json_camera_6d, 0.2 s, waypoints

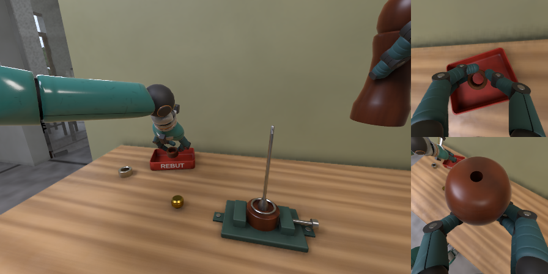R 241 -88 238, -27 51 82, 91 -15 39, 37, tips 0 -27 145, 12 28 147, -12 27 146. L -103 33 627, 1 49 87, 96 24 -15, 19, tips 0 18 145, 12 -9 143, -12 -27 147. Base. Head 20 19. Camera 293, 0 -94 -33
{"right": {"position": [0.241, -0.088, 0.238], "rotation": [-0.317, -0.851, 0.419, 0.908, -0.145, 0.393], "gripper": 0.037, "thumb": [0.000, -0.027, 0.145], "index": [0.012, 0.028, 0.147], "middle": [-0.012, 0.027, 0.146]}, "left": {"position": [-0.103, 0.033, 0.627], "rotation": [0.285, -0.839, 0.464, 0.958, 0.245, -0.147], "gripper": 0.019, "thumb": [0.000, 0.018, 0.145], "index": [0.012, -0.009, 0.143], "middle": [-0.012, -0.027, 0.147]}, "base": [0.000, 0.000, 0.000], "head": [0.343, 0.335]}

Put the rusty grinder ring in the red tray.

{"right": {"position": [0.241, -0.088, 0.238], "rotation": [-0.318, -0.850, 0.420, 0.904, -0.139, 0.404], "gripper": 0.023, "thumb": [0.000, -0.009, 0.140], "index": [0.012, 0.013, 0.143], "middle": [-0.012, 0.013, 0.143]}, "left": {"position": [-0.102, 0.061, 0.635], "rotation": [0.285, -0.839, 0.463, 0.958, 0.245, -0.147], "gripper": 0.003, "thumb": [0.000, 0.005, 0.139], "index": [0.012, -0.008, 0.143], "middle": [-0.012, -0.003, 0.139]}, "base": [0.000, 0.000, 0.000], "head": [0.343, 0.335]}
